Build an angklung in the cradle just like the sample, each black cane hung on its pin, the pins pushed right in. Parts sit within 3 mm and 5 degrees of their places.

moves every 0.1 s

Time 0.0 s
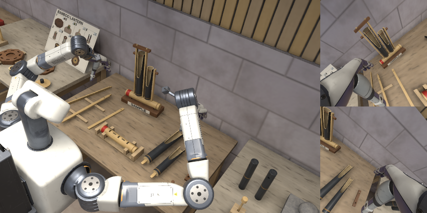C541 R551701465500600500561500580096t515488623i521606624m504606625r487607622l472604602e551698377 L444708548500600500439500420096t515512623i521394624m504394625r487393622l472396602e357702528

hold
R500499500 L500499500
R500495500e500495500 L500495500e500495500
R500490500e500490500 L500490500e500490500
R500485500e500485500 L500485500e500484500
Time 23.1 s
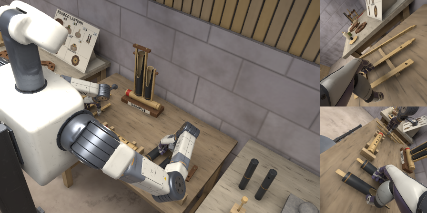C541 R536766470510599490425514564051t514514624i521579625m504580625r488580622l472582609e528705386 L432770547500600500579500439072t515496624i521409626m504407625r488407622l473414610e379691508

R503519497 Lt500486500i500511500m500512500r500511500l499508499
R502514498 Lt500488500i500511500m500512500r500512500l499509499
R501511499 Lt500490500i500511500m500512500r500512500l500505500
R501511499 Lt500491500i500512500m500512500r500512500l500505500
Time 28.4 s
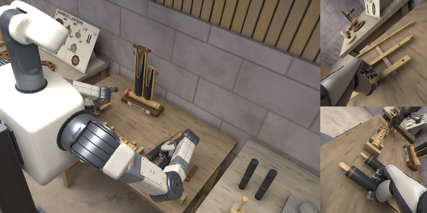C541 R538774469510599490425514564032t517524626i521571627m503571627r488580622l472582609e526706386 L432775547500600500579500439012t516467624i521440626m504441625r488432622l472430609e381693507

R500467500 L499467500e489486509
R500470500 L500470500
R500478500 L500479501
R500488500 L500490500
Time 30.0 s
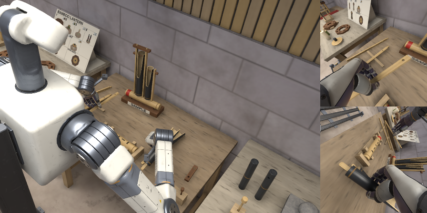C541 R523751468544586526430515570032t517524626i521572627m503571627r488580622l472582609e523709361 L442749535543590500551476418012t516467624i521440626m504441625r488432622l472430609e355682508

R478489497516500487500 L512484484503512483500e476488495
R478489497516499487500 L512486484503512483500e477489494
R478489497515499487500 L512486485503512483500
R479489498515499487500 L512487485503512483500
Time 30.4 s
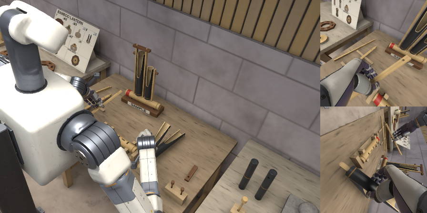C541 R515746468558570542432513572032t517524626i521572627m503571627r488580622l472582609e514713353 L448743529562579494531469410012t516467624i521440626m504441625r488432622l472430609e346678506

R479489498515500487500 L512488485503512483500
R479490498515500487500 L512490485503512483500
R479490497515500487500 L512491486503512483500
R479490497515499487500 L512492485503512483500
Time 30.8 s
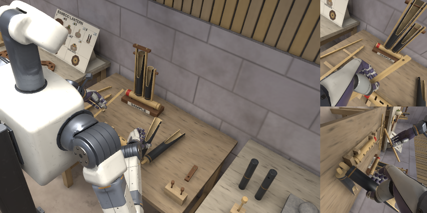C541 R508742468568552553434512574032t517524626i521572627m503571627r488580622l472582609e501717345 L452738523575565486511467406012t516467624i521440626m504441625r488432622l472430609e340677503

R479489498516499487500 L513492486504511483500
R480489499516500487500 L513493486504511483500
R479490498516500487500 L514494485503512483500
R480490498515500486500 L513495485503512483500e495521480
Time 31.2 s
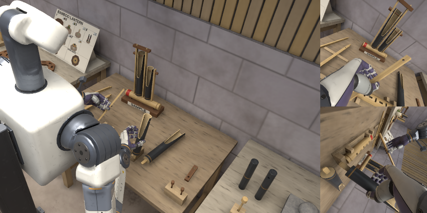C541 R499736468575523562435507576032t517524626i521572627m503571627r488580622l472582609e481720340 L458734516585545474486472405012t516467624i521440626m504441625r488432622l472430609e337679499

R480491498515500486500 L514496486503512483500e497530474
R483492499513500488500 L513498486503511483500
R486494499510500491500 L513497486503512483500
R492496500506500495500 L514498486503512483500
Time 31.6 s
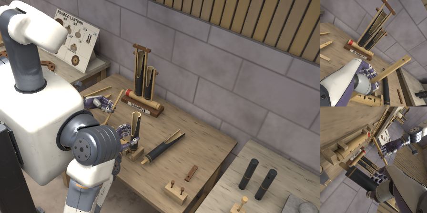C541 R493733468577503564436506577032t517524626i521572627m503571627r488580622l472582609e456718339 L463733510588528462467479408012t516467624i521440626m504441625r488432622l472430609e336691489

L515498486503512483500
L517499485503511483500
L519499483503511483500
L523500480503511484500
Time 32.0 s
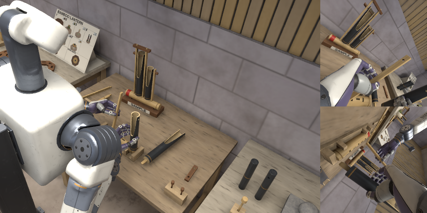C541 R493732468577501564436505577032t517524626i521572627m503571627r488580622l472582609e453717340 L470731502585507447448494415012t516467624i521440626m504441625r488432622l472430609e342703479

L527502478503511485500
L530504477502508488500
R500500500 L530506478501505492500
L525506481
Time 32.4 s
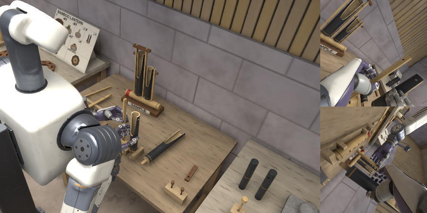C541 R493732468577501564436505577032t517524626i521572627m503571627r488580622l472582609e453717340 L481733493579496439439503421012t516467624i521440626m504441625r488432622l472430609e355713474

L519505486501501499500
L510503492
L504501497
hold
L500500500
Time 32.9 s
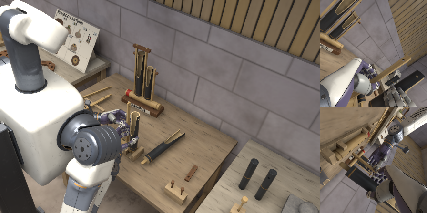C541 R493732468577501564436505577032t517524626i521572627m503571627r488580622l472582609e453717340 L484734490579496439439504421012t516467624i521440626m504441625r488432622l472430609e359715473

hold
L500503500
L501507500e504504494
L501510500
L500510500
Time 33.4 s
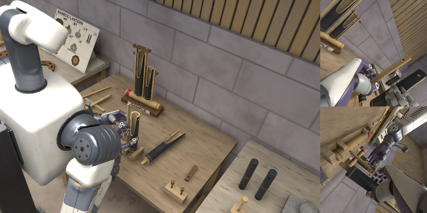C541 R493732468577501564436505577032t517524626i521572627m503571627r488580622l472582609e453717340 L485736490579496439439504421012t516467624i521440626m504441625r488432622l472430609e360716471

L500509501
L500510500500499500500
L500511500
L500513499500498500500
